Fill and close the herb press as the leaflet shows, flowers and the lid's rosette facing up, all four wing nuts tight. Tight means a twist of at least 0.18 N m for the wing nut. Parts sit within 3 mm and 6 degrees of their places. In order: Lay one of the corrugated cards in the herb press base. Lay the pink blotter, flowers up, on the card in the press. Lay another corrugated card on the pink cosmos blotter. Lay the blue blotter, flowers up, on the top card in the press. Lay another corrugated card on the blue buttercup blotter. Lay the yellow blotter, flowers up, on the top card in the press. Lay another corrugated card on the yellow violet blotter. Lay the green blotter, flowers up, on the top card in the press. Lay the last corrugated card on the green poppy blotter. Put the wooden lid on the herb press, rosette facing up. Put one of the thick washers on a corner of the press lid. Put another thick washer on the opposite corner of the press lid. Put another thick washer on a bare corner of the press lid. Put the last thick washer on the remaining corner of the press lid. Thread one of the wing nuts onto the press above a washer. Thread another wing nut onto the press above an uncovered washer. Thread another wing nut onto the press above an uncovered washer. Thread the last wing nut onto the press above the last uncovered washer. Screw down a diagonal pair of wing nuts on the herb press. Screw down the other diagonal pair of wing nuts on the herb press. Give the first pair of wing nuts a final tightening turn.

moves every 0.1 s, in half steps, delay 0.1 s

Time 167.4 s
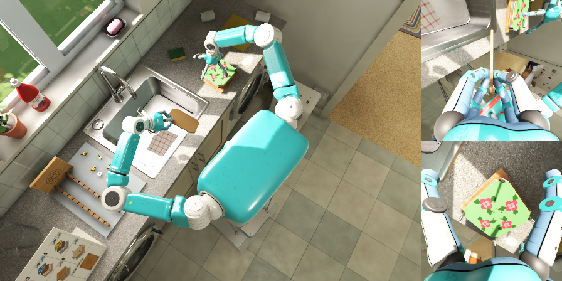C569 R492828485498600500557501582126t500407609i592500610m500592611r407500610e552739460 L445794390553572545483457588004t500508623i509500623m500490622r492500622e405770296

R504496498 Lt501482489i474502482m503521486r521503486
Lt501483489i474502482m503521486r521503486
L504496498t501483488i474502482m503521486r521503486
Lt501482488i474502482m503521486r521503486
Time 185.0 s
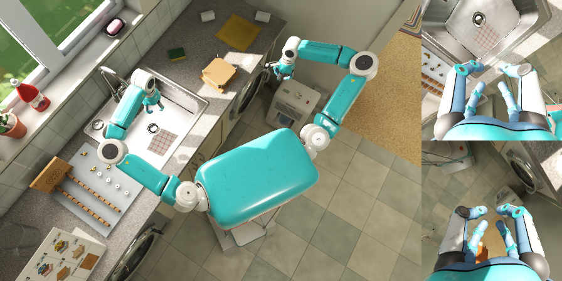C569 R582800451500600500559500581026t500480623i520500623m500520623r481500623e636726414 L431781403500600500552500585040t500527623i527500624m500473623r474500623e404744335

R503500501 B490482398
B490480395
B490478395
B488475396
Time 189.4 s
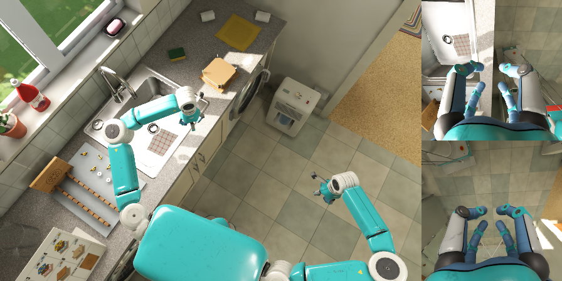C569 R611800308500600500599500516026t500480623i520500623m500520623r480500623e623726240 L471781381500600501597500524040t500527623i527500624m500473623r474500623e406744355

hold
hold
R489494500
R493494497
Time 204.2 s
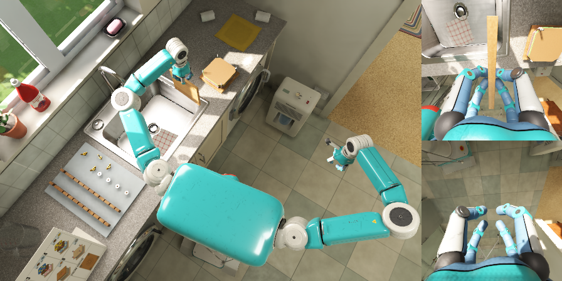C569 R630801343500600500599500514026t500480623i520500623m500520623r480500623e639726274 L459784438500600500488500599014t500514622i513500622m500487623r486500622e408747388

Li466498471m501535469r534498471
Li466498471m501535469r534498471
Li466498471m501535469r534498471
L500502500502500498500i466498471m501535469r534498471
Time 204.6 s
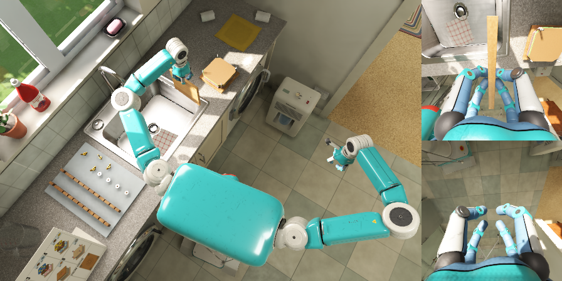C569 R630801343500600500599500514026t500480623i520500623m500520623r480500623e639726274 L459784438500600500488500599014t500514622i513500622m500487623r486500622e408747388

L504512506508500495500i466498471m501535469r534498471
L509516515517500487500i466498471m501535469r534498471
L518510525529500478500i466498471m501535469r534498471
L526502534538500472500i466498471m501535469r534498471
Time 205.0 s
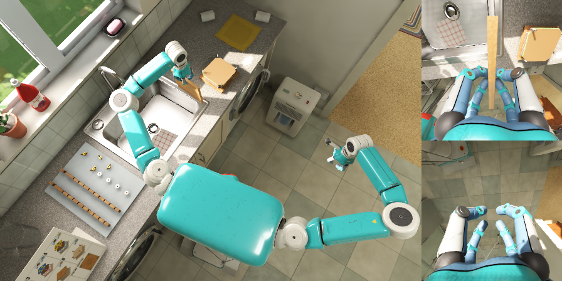C569 R630801343500600500599501514026t500480623i520500623m500520623r480500623e639726274 L461787441507599509488492599014t500514622i513500622m500487623r486500622e406748388

L530504538542500469500i466498471m501535469r534498471
L532510540542500467500i466498471m501535469r534498471
L532520540542500467500i466498471m501535469r534498471
L530528538542500469500i466498471m501535469r534498471
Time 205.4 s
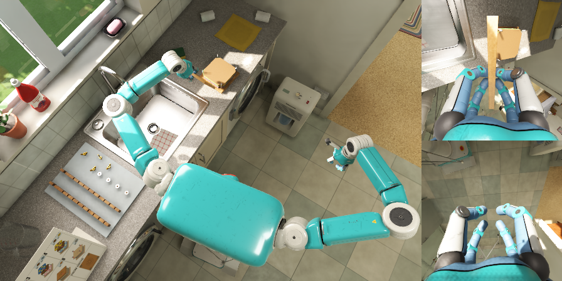C569 R630801343500600500599501514026t500480623i520500623m500520623r480500623e639726274 L468790450529588538482466592014t500514622i513500622m500487623r486500622e398752384

L528536536540500468500i466498471m501535469r534498471
L526538534536500470500i466498471m501535469r534498471
L526542532534500474500i466498471m501535469r534498471
L524546530534500476500i466498471m501535469r534498471
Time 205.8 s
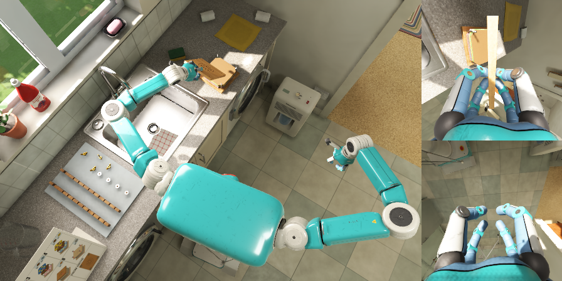C569 R629801343500600500599500514026t500480623i520500623m500520623r480500623e639726274 L475798459546566560472447580014t500514622i513500622m500487623r486500622e394761381

L524550528532502476500i466498471m501535469r534498471
L522548527530502476500i466498472r534498471
L520548525529500478500i466498472r534498471
L520552525529500478500i466498472r534498471
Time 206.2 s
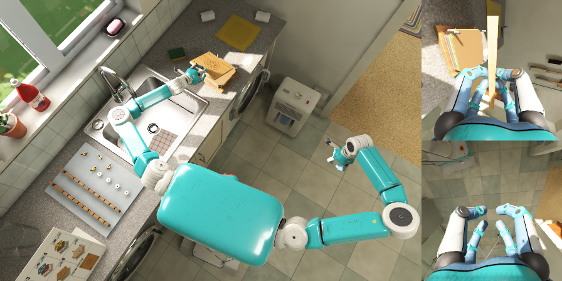C569 R630801343500600500599500514026t500480623i520500623m500520623r480500623e639726274 L480809466556542571463436567014t500514622i513500622m500487623r486500622e395776381

L518552525527500480500i466498472r534498471e544638473
L516554525527500480500i466498472r534498471e558638466
L516554525527498480500i466498472r534498471e570618466
L517552523525498482500i466498472r534498471e574590473
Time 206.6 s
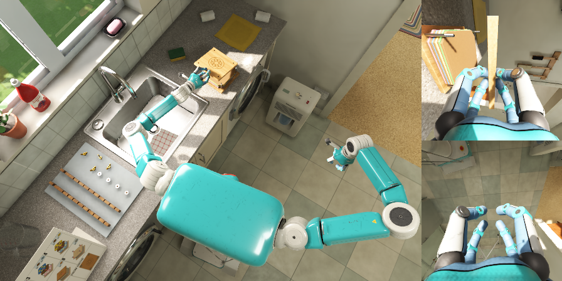C569 R629801343500600500599500514026t500480623i520500623m500520623r480500623e639726274 L485821472561518577452431554014t500514622i513500622m500487623r486500622e403802376

L515542519521500485500i466498472r534498471
L511530511515500489500i466498472r534498471
L506510504508500493500i466498472r534498471
Li466498472r534498471
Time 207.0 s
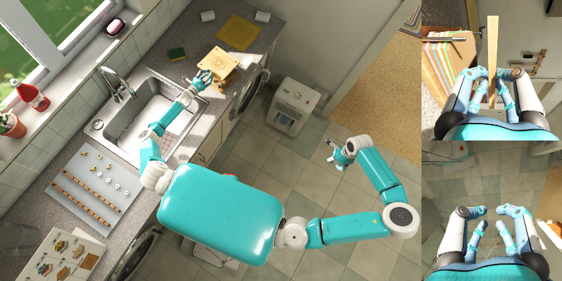C569 R630801344500600500599500514026t500480623i520500623m500520623r480500623e639726274 L488830475562502579445429545014t500514622i513500622m500487623r486500622e417816373

Li466498472r534498471
Li466498472r534498471
Li466498471m501535469r534498470
Li466498471m501535469r534498470
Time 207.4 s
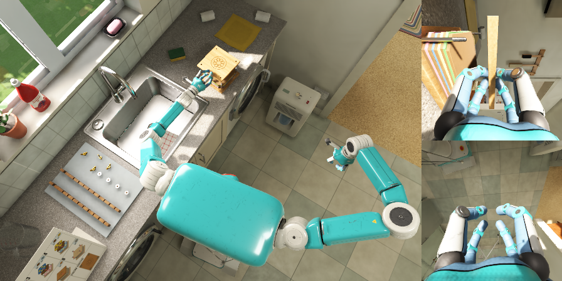C569 R630801343500600500599500514026t500480623i520500623m500520623r480500623e639726274 L488830476562502579445429545014t500514622i513500622m500487623r486500622e418816373

L500494498502500498500i466498471m501535469r534498470
Li466498471m501535469r534498470
Li466498471m501535469r534498470
Li466498471m501535469r534498470
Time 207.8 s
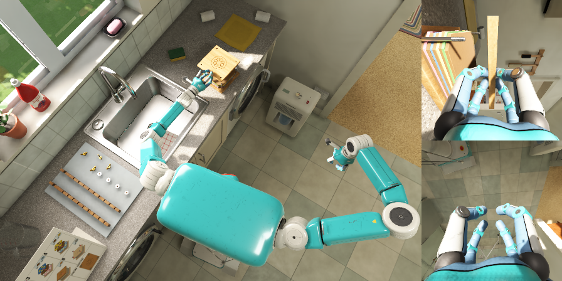C569 R630801343500600500599500514026t500480623i520500623m500520623r480500623e639726274 L488829476562501579445429544014t500514622i513500622m500487623r486500622e418816373

Li466498471m501535469r534498470
Li466498471m501535469r534498470
L498496496i466498471m501535469r534498470
Li466498471m501535469r534498470
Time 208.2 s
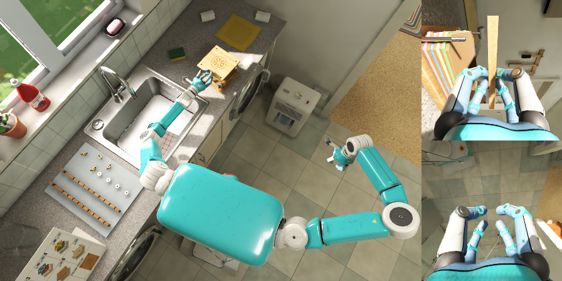C569 R630801343500600500599500514026t500480623i520500623m500520623r480500623e639726274 L488829476562501579445430544014t500514622i513500622m500487623r486500622e418816373

Li466498471m501535469r534498470
Li466498471m501535469r534498470
Li466498471m501535469r534498470
Li466498471m501535469r534498470
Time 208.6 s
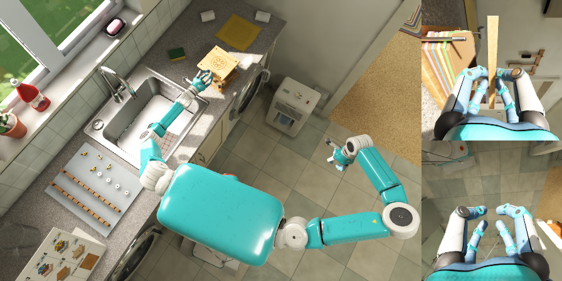C569 R630801343500600500599500514026t500480623i520500623m500520623r480500623e639726274 L488830475562501579445430544014t500514622i513500622m500487623r486500622e418817372

Li466498471m501535469r534498470
Li466498471m501535469r534498470
Li466498471m501535469r534498470
Li466498471m501535469r534498470
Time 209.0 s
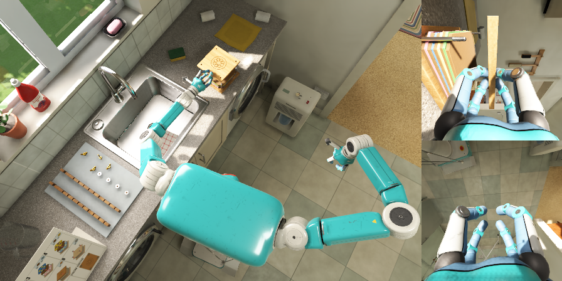C569 R630801343500600500599500514026t500480623i520500623m500520623r480500623e639726274 L488830475562501579445430544014t500514622i513500622m500487623r486500622e418817372

Li466498471m501535469r534498470
L500500496i466498471m501535469r534498470
L500504494500500500500i466498471m501535469r534498470
L500506494498500502500i466498471m501535469r534498470
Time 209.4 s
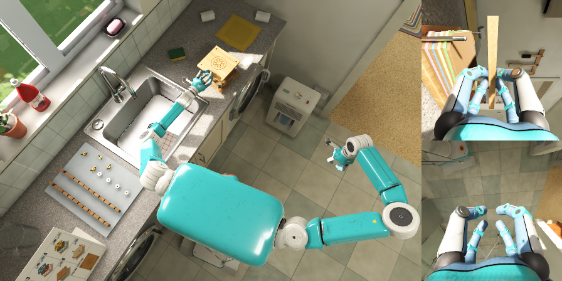C569 R630801343500600500599500514026t500480623i520500623m500520623r480500623e639726274 L488830475562501579445430544014t500514622i513500622m500487623r486500622e418817372

L502506494i466498471m501535469r534498470
L502506494498500500500i466498471m501535469r534498470
L502506494498500500500t500479487i466498471m501535469r534498470
L500506494i466498471m501535469r534498470
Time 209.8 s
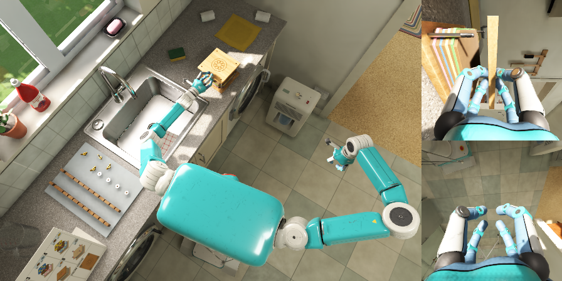C569 R630801343500600500599500514026t500480623i520500623m500520623r480500623e639726274 L489832474562504579445430546014t500514622i513500622m500487623r486500622e418817372

L500506496500500500500i466498471m501535469r534498470
L498506496i466498471m501535469r534498470
L500506496500500500500i466498471m501535469r534498470
L500508498i466498471m501535469r534498470e500498504
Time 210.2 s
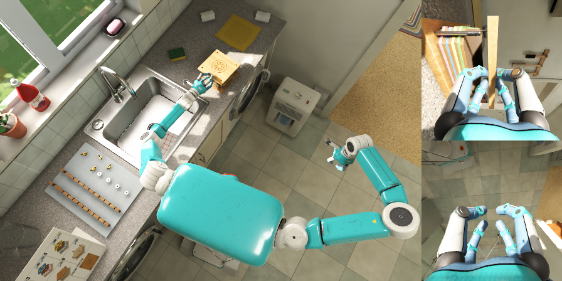C569 R630801343500600500599500514026t500480623i520500623m500520623r480500623e639726274 L489835474562505579446430547014t500514622i513500622m500487623r486500622e418818372

L500506498i466498471m501535469r534498470e500496504
L498506500i466498471m501535469r534498470
L498506498i466498471m501535469r534498470
L500506498i466498471m501535469r534498470
